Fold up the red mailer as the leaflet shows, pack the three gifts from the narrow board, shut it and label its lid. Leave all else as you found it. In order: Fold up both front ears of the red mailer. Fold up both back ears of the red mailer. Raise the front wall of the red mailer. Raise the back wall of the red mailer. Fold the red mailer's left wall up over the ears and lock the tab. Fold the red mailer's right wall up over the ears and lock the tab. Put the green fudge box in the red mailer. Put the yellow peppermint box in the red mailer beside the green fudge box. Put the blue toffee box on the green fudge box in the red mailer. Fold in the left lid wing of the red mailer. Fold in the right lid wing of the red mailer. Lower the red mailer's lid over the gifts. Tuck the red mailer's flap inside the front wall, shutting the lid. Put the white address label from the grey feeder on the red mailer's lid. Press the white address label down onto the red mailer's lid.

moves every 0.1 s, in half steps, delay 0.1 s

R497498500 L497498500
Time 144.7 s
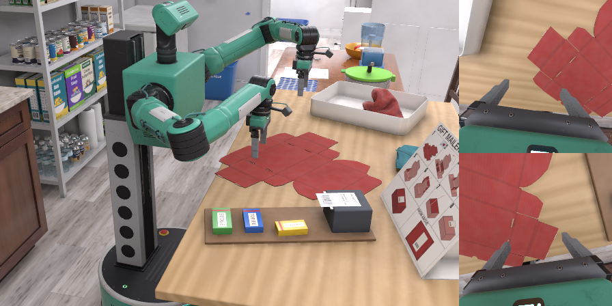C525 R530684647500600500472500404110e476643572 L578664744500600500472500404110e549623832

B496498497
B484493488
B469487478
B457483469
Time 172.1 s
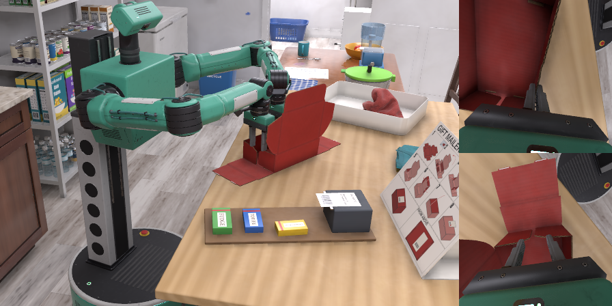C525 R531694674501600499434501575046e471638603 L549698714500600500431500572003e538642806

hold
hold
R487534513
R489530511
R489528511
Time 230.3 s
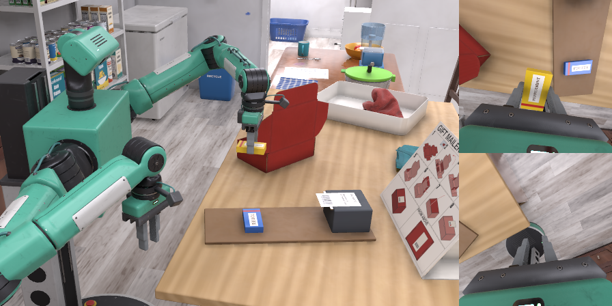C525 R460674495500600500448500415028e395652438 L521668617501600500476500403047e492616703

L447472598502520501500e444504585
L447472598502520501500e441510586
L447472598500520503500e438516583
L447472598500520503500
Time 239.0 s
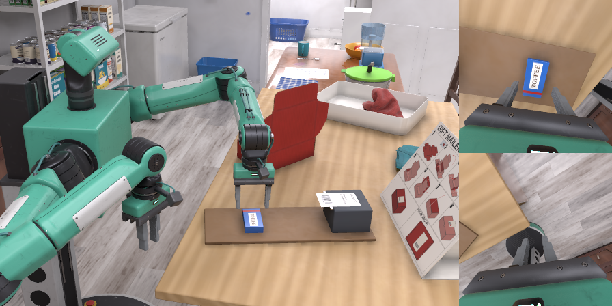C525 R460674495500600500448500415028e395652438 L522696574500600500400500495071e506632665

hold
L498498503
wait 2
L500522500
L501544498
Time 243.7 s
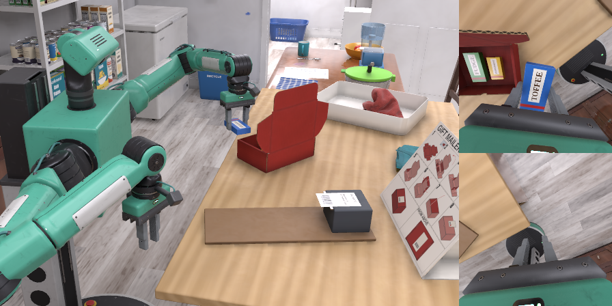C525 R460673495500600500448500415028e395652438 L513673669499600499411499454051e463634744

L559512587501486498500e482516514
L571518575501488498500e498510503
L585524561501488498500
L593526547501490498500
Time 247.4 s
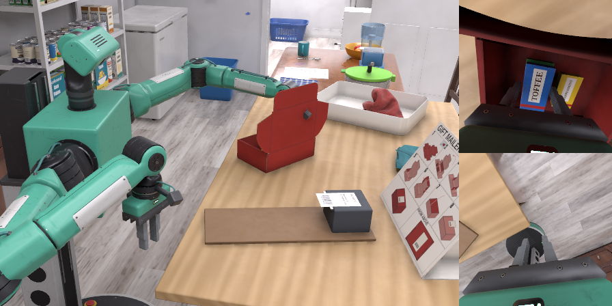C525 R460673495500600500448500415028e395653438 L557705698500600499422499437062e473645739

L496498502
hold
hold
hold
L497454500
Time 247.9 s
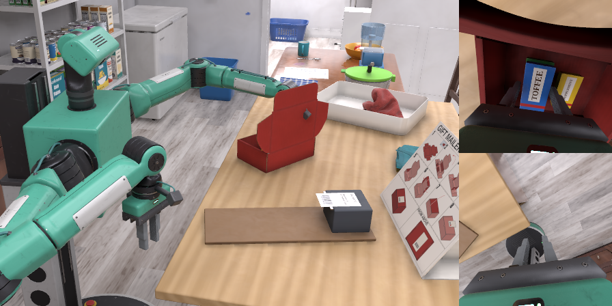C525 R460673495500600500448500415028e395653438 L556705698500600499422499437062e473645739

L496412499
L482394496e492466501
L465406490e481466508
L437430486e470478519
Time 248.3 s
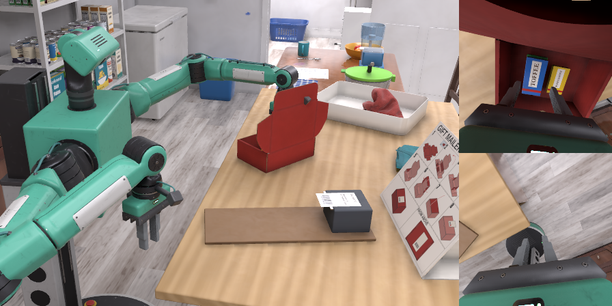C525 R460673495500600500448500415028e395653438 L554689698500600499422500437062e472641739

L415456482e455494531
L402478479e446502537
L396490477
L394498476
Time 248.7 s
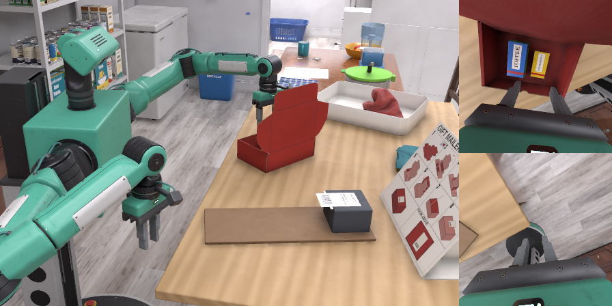C525 R460673495500600500448500415028e395652438 L537680694501600499422500437062e462638746

L394498476
L394498476
L393498475
L396498475e454508520
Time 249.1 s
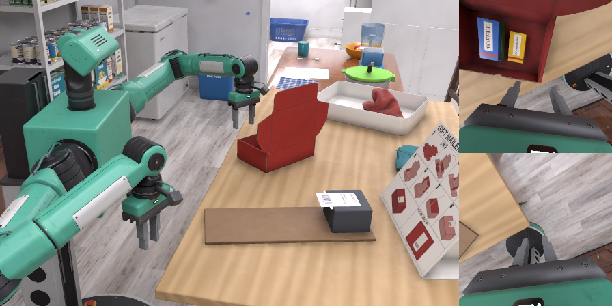C525 R460673495500600500448500415028e395653438 L515680689501600500422500437062e451642752

L396498475e456506517
L394498476
L400498478
L435498485
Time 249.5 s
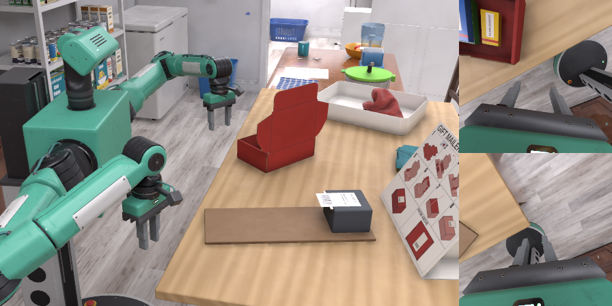C525 R460673495500600500448500415028e395652438 L494680684501600500422501437062e441644757

hold
hold
hold
L497500500
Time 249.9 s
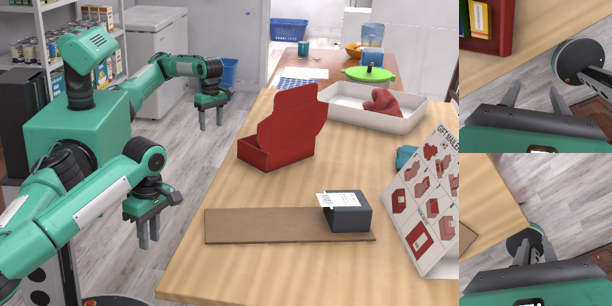C525 R460674495500600500448500415028e395652438 L489680683500600499422500437062e438645758

B499503498
B499508495
B498514491
B497520488
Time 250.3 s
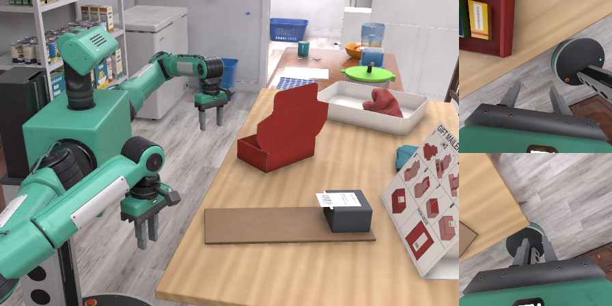C525 R458674496500600500447500415028e394652439 L489679683500600500421500438062e439645759

B495527484
B494533480
B494538476
B493543474
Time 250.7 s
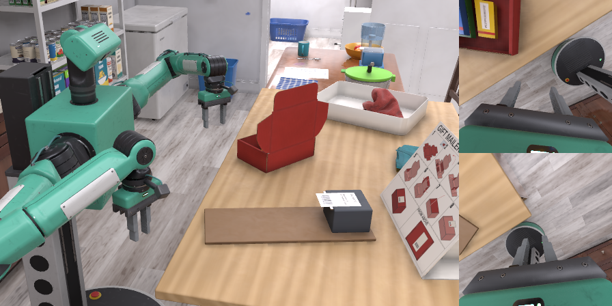C525 R452674505500600500443500418028e386652450 L492680690500600500418500442062e445645767

B493548471
B492552468
B492557465
B491561462
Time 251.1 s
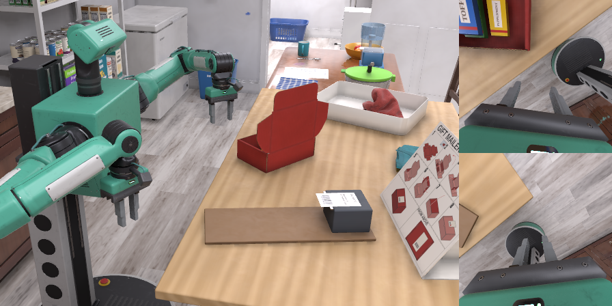C525 R442674521500600500436500423028e372652470 L499680701500600500414500450062e458645781

B491565460
B490567458
B490570457
B490572456
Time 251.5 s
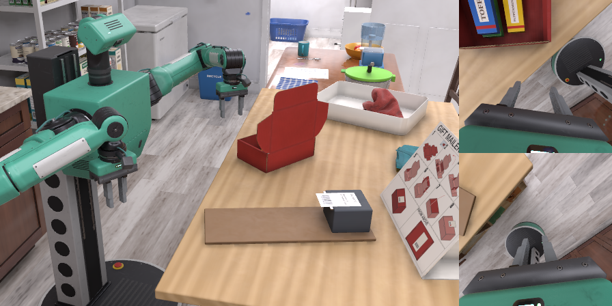C525 R431673542500600500427500431028e356652500 L509680715500600499408500460062e477645799

B489574455
B489575454
B489576453
B490576453
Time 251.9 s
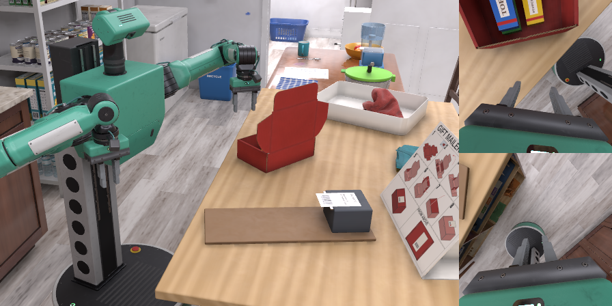C525 R422673568500600500419500442028e342652536 L522680730500600499404500473062e501645817

B490575454
B490575455
B490573455
B490571456
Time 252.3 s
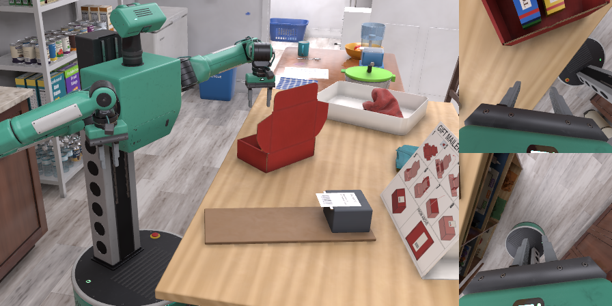C525 R417673596500600500412500453028e333652574 L537680742500600499401500486062e528645831

B490568458
B490566460
B491563461
B491559463
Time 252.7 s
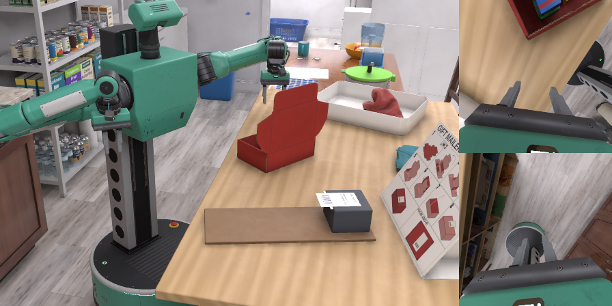C525 R415673621500600500407500464028e329652611 L552680751500600499400500498062e555645841

B492554466
B492550470
B493545473
B494540475
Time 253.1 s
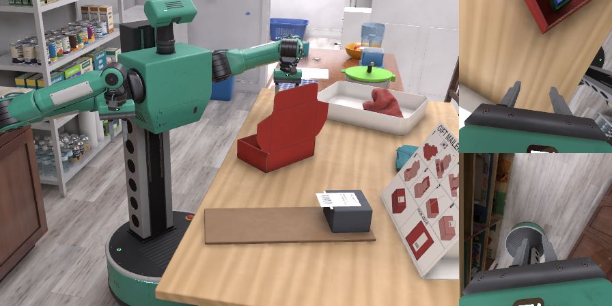C525 R416673641500600500404500473028e329652640 L565680757499600500400500508062e577645846

B495534478
B495529482
B496523486
B497517490
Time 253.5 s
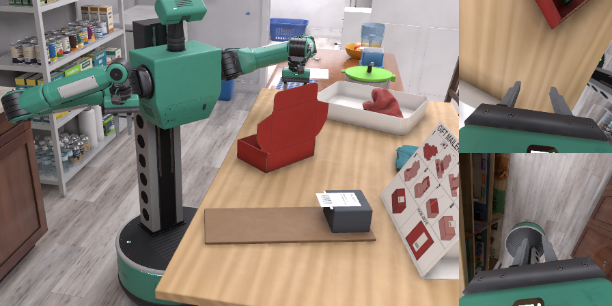C525 R417673653500600500402500479028e330652659 L573680760499600500401499514062e591645849

B498511493
hold
hold
hold
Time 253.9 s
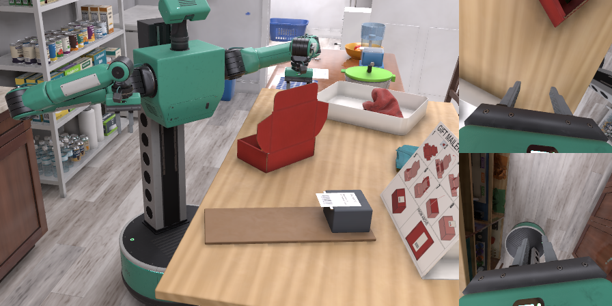C525 R417673656500600500402500481028e331652665 L575680761499600499401500516062e596645849

R542486502510512497500 L514494483491508505497
R589470503518522494503 L530492465481516511494
R614464500522528492500 L540492455477520513500
R611466500523528490500 L538492454476520512497
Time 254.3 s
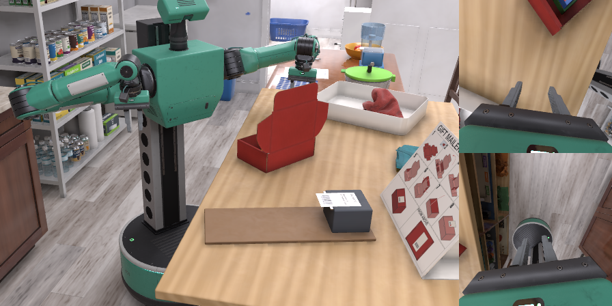C525 R429670656503600508400504491031e338649658 L579679756494599492403496523056e596646850

R607464502523528490500 L534488456476520512500
R607464502523528490500e580462453 L533488457476520512497
R608464501523528490500 L534488456477520513500
R610464499523530490500 L536488457477518513497
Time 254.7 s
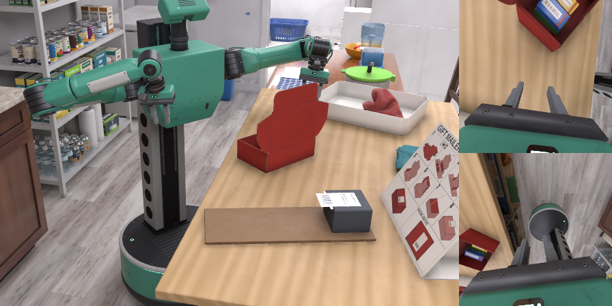C525 R452663656513596523401510513031e355641646 L587677746483596477408492538050e596647849

R610464499523530490500 L534488456477518513500
R610464499523528490503 L533488455477520510500
R610462499523528490500 L531488451477520510500e511492473
R608462498523528490500e573480481 L531486448477520513495
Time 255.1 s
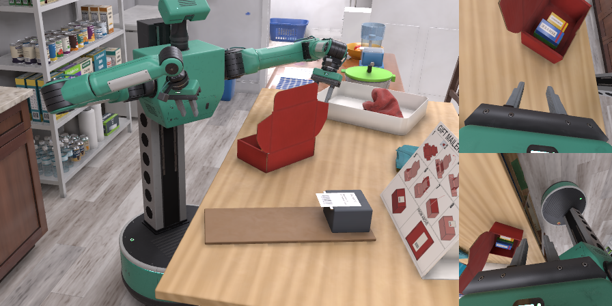C525 R475655655524590536407512534034e372636639 L594675736470589466415492553047e598647845

R608466498521530489500 L528486441477520513500
R611470498521530489500 L526488434477518513497
R612480496524530488500 L523486424476518512500
R612488496524530488500 L520486416477518510500
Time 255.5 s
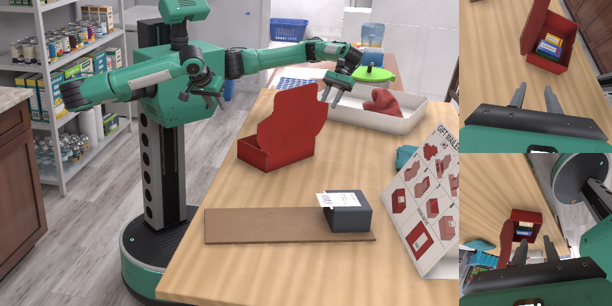C525 R499648655538582544417510555034e387633635 L600672723456579458425493565039e601646837

R611500495523530490500e566508490 L513488411480516510500
R611512495523528490503e566508493 L507488407483516509496
R611520495521528489500 L504488407483514509500
R603522494521528489500 L502490413484512508500e508500408
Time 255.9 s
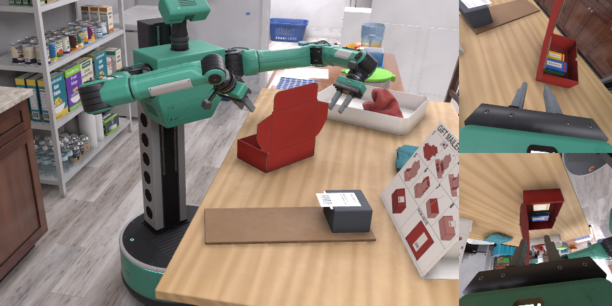C525 R523649654552571548430503571037e402633633 L603670704444569454434497575035e605646820

R564514496513518493500 L502492446489508504500
R520504498505508496500 L498494480
R497496500
hold
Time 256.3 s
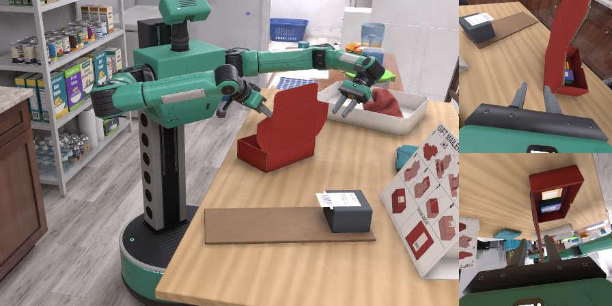C525 R535652653560564548438499579037e411636632 L604669694440564452438500579035e606646808

hold
hold
R497500498 L498500499
R497500498 L498500499
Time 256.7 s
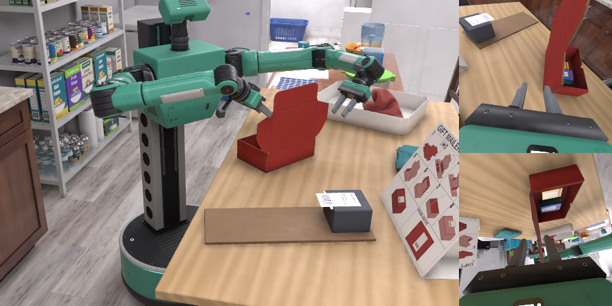C525 R535652653560564547438500579037e410636632 L604669694440564452438500578035e606646808

hold
hold
hold
R511514519498500499495 L490502497
R526530535497500498491 L482508494498500499500
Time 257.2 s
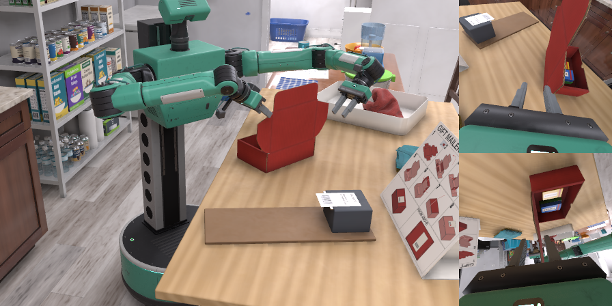C525 R535652652560564547438500579037e410637632 L604670694440564452438500578035e606646808

R534540541497500498500 L479512494
R534538541497500498496 L481512495498500499500
R534536541497498498500 L479510494497500498500
R529534538497498498500 L479510494
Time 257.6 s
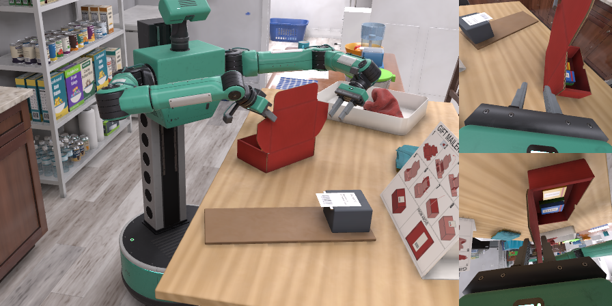C525 R541660660561565546438502579024e415639632 L601672693441564452438501578035e606647808

R516522525 L486506495
hold
R497496500
R497496500501500498476
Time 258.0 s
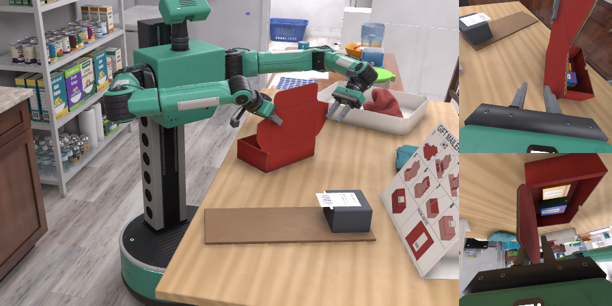C525 R546665665561565546438504578024e420640632 L599674691441564451438503578035e606648808

hold
hold
hold
L496498505500500500510
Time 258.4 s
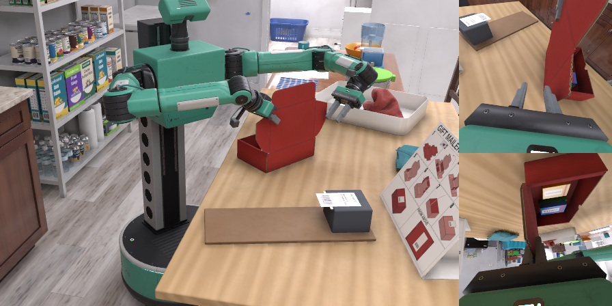C525 R546664665561564546438503578003e420640632 L598674691441564451438503578035e606648808

L490498520
L482498536498500499517
R497500500498500499500 L471498538
L459498529500500500500e498498529
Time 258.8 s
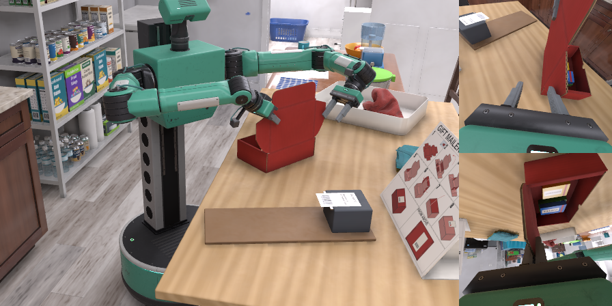C525 R546664665561564546437503578003e420640632 L597674695441564451438503578053e606649812

L451498515e498492516
L448498502500500500496
L447496489
L450496479500500500487
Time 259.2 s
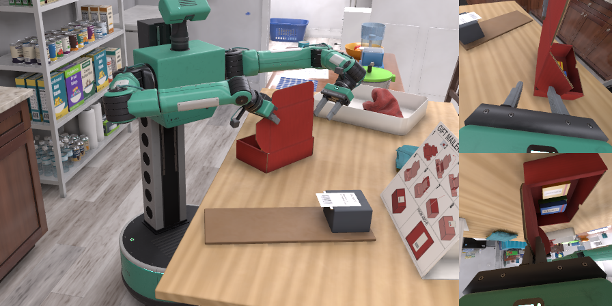C525 R546664665561564547436503577003e420641632 L589674699442564451438503578049e606648818

L453496469
L459496465500500500473
L467498467
L475498473
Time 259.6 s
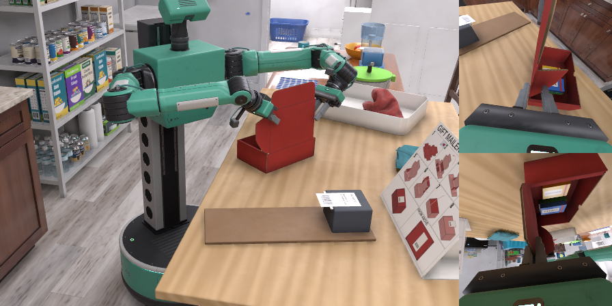C525 R546664665562564546438504578003e419640632 L580674694442565451438503578017e606647814

L481498482
hold
L494498498499500502500
L496498499499500502495
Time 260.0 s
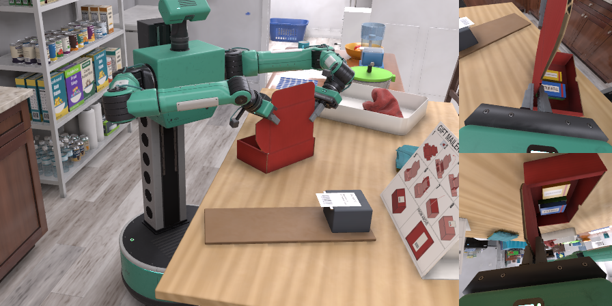C525 R545664665561564546437504578003e419640632 L577674691442565451438503578009e606647810

hold
hold
R500500503500502500500
R500500503500502500527
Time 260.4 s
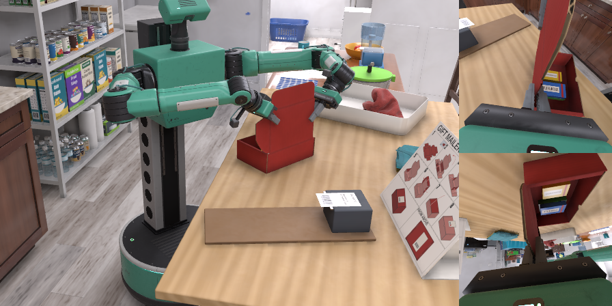C525 R545664665561564546437504578003e419640632 L577674691441564451438503578006e606648810

hold
hold
hold
R491498498
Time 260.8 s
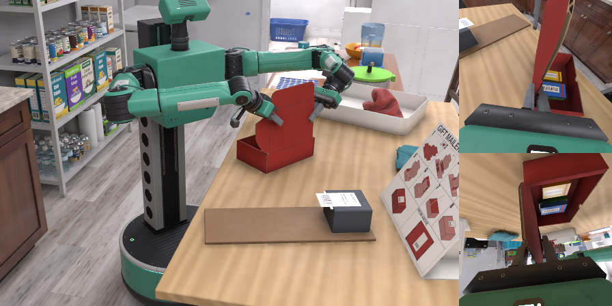C525 R546665665561564546438504578030e420640632 L577674691441564451438503578006e606647810

R468504480502500501500e472504496
R439512461503500502504
R424518448503500502500
R427518453503500502500
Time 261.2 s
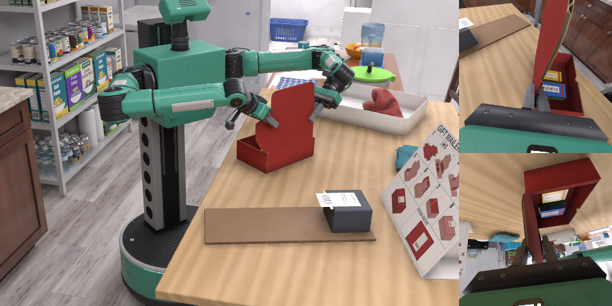C525 R540666661561564546438502578033e414641631 L577674690441564451438503578006e606648810

R454510472
hold
R499500502
hold
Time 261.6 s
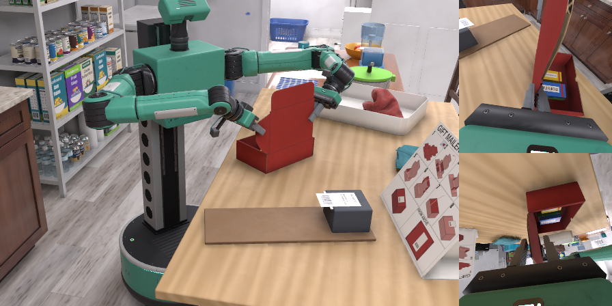C525 R530669654560564547438501578034e404644631 L577674690441564451438503578006e606648810

hold
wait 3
R498496503 L499496502
R496496505 Le500492497
hold
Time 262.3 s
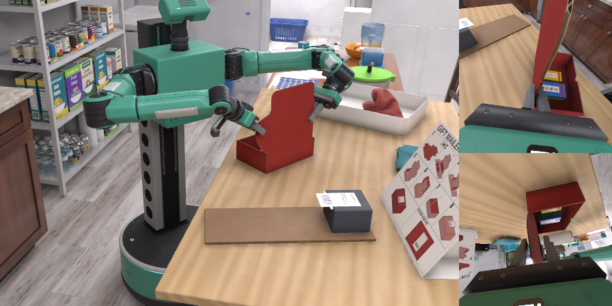C525 R530669655560564547438501578034e405644631 L577674690441564451438503578006e606648810

hold
hold
R481498518500498500500
R465498536500496500500
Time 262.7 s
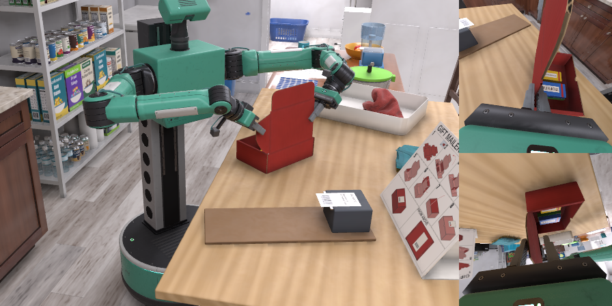C525 R530669655560564547438501578034e404644631 L577674690441564451438503578006e606647810

R467498545500496500500
R480498548
R498498552
R509498553e517486501
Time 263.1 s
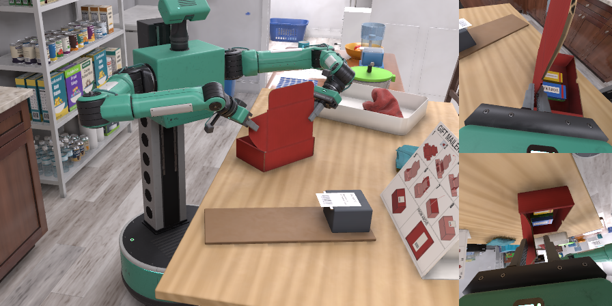C525 R525669664559565548436501577034e400644631 L577674691440564452439503580006e606647810

R520498549 L498498499
R522498543 L496498502498496499500
R510506536 L489498507487496490500
R492512529 L483500515478496480500
